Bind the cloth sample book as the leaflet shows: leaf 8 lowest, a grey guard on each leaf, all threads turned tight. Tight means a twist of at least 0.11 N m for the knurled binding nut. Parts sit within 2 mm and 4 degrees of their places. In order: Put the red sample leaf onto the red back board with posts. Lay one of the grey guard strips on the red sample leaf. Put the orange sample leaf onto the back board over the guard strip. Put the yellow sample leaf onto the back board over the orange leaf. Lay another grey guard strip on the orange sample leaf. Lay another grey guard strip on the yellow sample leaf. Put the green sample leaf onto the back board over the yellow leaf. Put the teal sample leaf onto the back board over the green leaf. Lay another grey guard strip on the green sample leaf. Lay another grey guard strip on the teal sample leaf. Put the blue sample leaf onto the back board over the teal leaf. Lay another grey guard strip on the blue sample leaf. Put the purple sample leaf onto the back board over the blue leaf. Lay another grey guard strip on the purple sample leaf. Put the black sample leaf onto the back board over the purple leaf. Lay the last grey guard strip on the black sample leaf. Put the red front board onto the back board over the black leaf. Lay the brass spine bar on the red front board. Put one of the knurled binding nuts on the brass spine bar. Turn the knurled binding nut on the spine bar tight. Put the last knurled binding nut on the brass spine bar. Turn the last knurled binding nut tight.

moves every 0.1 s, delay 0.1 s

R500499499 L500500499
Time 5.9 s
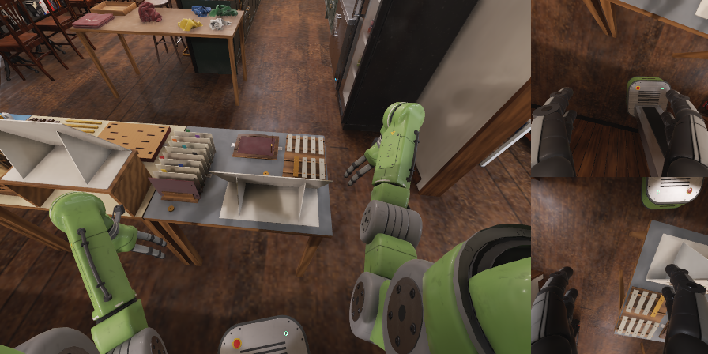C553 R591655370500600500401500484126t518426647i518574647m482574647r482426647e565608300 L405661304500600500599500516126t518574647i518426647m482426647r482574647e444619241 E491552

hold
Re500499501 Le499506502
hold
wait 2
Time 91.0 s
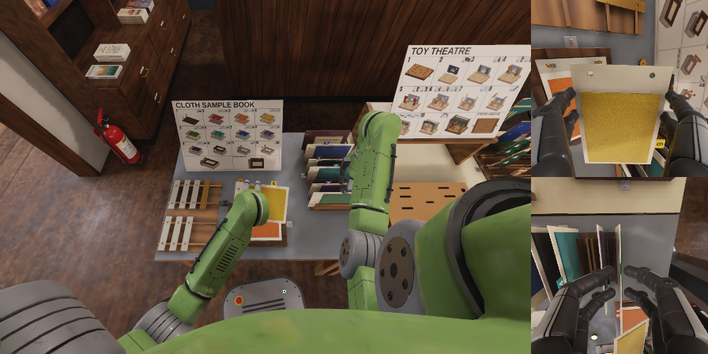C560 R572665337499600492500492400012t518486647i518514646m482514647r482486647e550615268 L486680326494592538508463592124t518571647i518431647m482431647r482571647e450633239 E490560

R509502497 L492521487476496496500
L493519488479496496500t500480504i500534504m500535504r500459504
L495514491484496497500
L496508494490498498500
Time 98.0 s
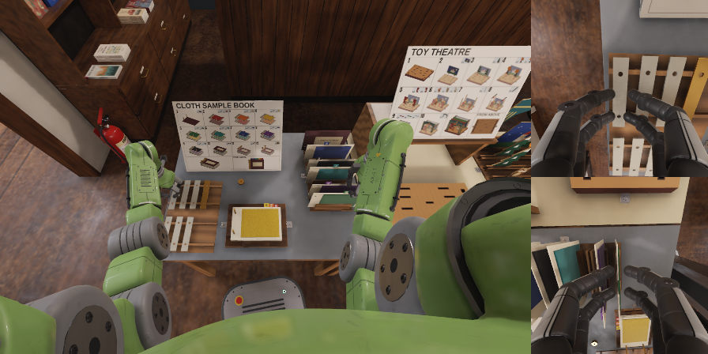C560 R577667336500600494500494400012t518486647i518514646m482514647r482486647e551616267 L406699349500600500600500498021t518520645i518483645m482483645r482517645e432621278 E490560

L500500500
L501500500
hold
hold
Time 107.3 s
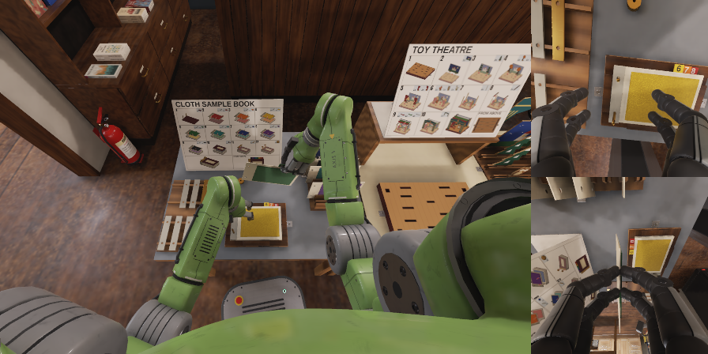C560 R518652348466594500501500400000t518494646i518507645m482506646r482494646e544617275 L473684320495597522599502514101t518559647i518442647m482442647r482559647e447627234 E490560

L514486506526484499500t500517497i500482497m500482496r500518496
L514486506527485496500t500514496i500486496m500486496r500513496e484502481
Re500498500 L514486506527487493500t500507496i500492496m500492496e483503484
L513486506527488491500t500504498r500503498
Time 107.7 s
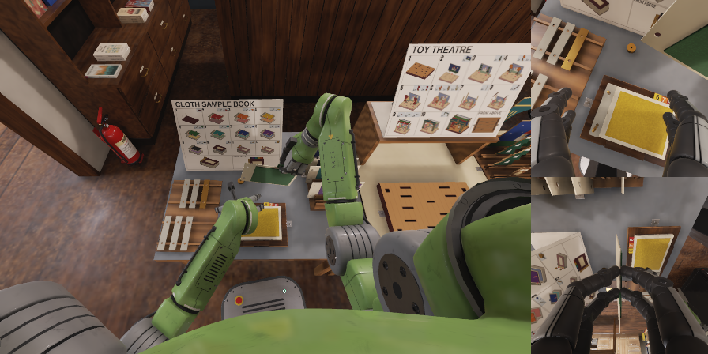C560 R517652347465594499501500400000t518494646i518507645m482506646r482494646e544617274 L479678324489584553593490535126t518579644i518421644m482421644r482579644e441629227 E490560

L513486506527489489500
L513487506526490486500
L512488506525492484500
L512488506525493482500
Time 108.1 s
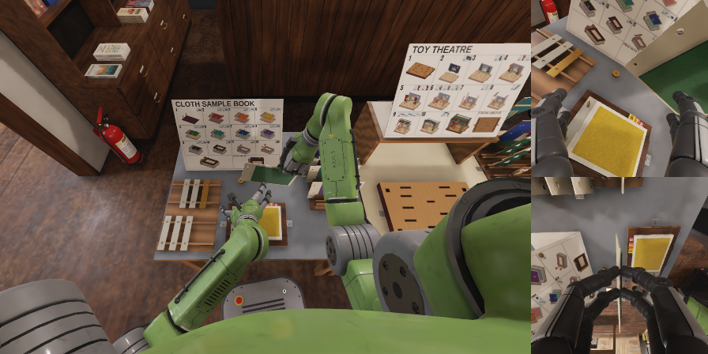C560 R518652348465594499501500400000t518494646i518507645m482506646r482494646e544616275 L484671328491561579583461540126t518581643i518419643m482419643r482580643e435632224 E490560

L512488506525494481500
L512488506524495480500
L511488507522497479500
L511489507522498478500
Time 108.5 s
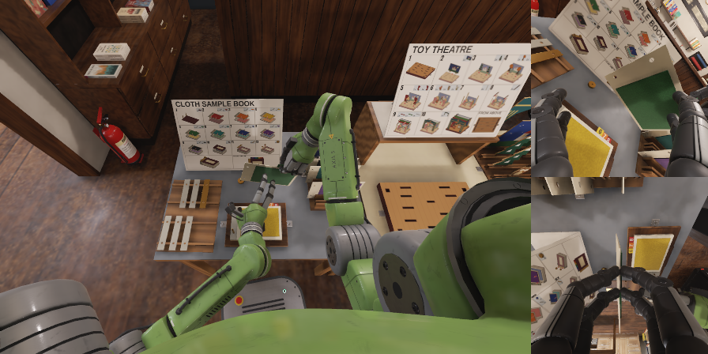C560 R517652347465594499501500400000t518494646i518507645m482506646r482494646e544616274 L489665331496533594565429527126t518581643i518419642m482419643r482581643e432635224 E490560

L511489506522498477500
L510490505519498479500
L508492504515499484500
L505495502510499490500
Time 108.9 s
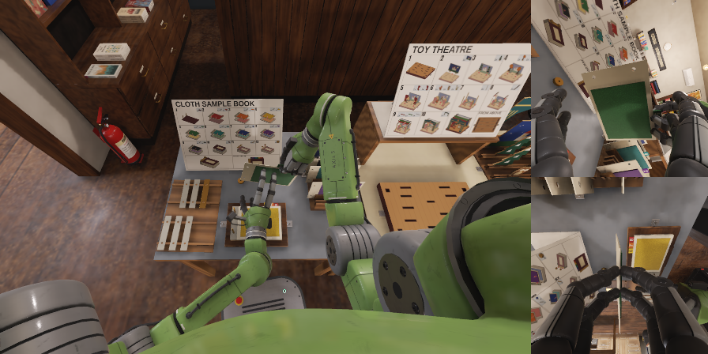C560 R517652347465594499501500400000t518494646i518507645m482506646r482494646e544616274 L494660334500506600540409506126t518581643i518419642m482419643r482581643e435639226 E490560

L502497500
hold
hold
hold
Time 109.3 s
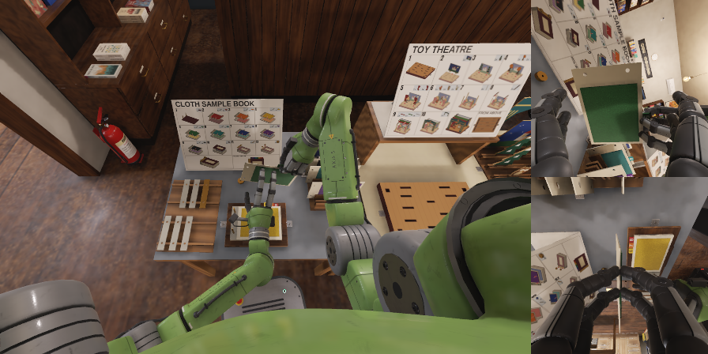C560 R517652347465594499501500400000t518494646i518507645m482506646r482494646e544616274 L495659335499500600535406500126t518581643i518419642m482419643r482581643e436640227 E490560

R500499499 L500502503501500498500e504494502
L500504508501501497500e508495503
L500506514502501496500e510499504
L499508517502502495500e511504504
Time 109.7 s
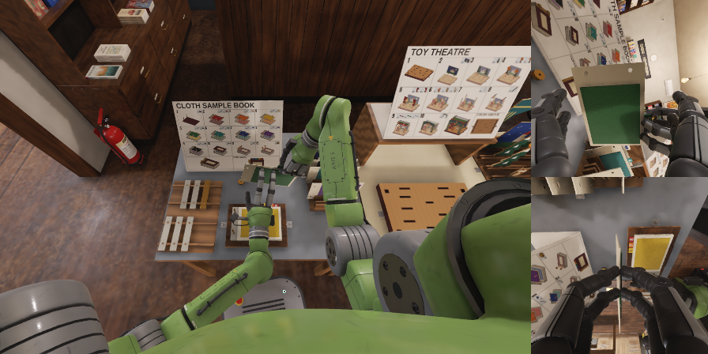C560 R517654347465594499501500400000t518494646i518507645m482506646r482494646e544617274 L495662338500499600531405499126t518581643i518419642m482419643r482581643e438640228 E490560

L499507519502502495500e512504505
L499507518502502495500e511503508
L500506514501502495500e509503508
L500504510501501496500e506502506
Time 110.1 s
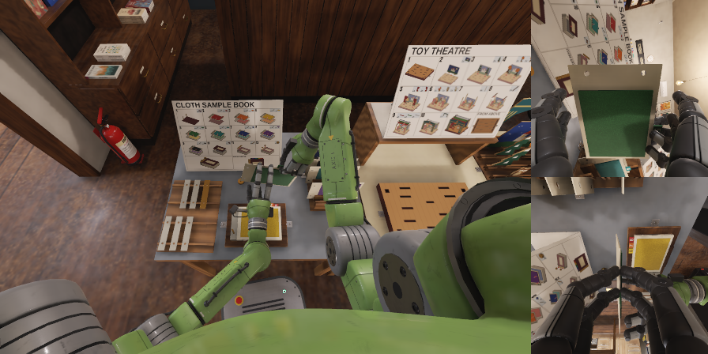C560 R517653347465594499501500400000t518494646i518507645m482506646r482494646e544617274 L494665346503496600524403495126t518581643i518419642m482419643r482581643e443641231 E490560

L500502505e504502503
Rr500516493
hold
hold
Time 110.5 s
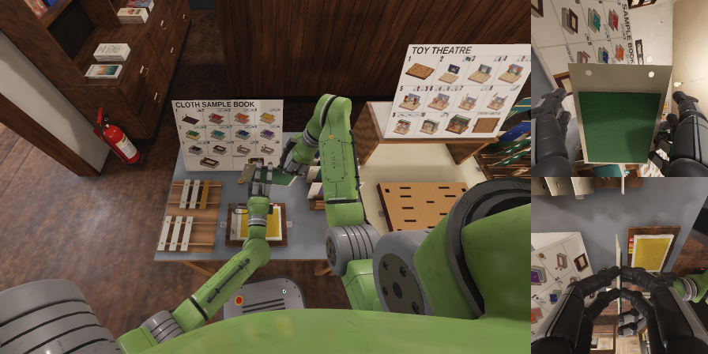C560 R517653347465594499501500400000t518494646i518507645m482506646r482494646e544616274 L494665347503495600522403495126t518581643i518419642m482419643r482581643e444641232 E490560

Lt500493504i500504503m500506503r500496503
Lt500487504i500510504m500511504r500490504
Li500511504m500512504r500488504
Lt500500499i500504501m500502501r500496501
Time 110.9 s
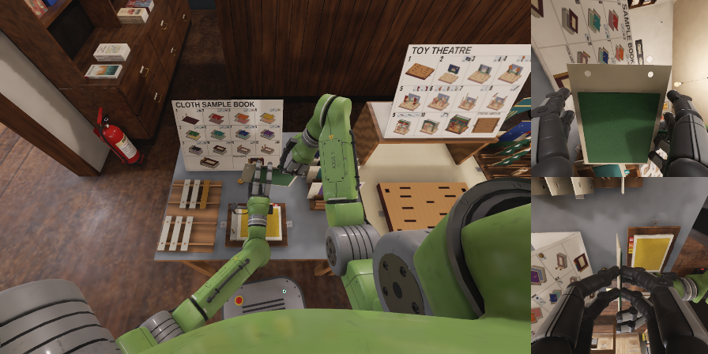C560 R517653347465594499501500400000t518494646i518507645m482506646r482494646e544616274 L494665347503495600523403495126t518571646i518427646m482427646r482572646e444641232 E490560

Lt500491503i500517505m500517505r500483505
Lt500478506i500534507m500534507r500467507
Lt500471505i500544505m500544505r500456505
Lt500472505i500543505r500456505
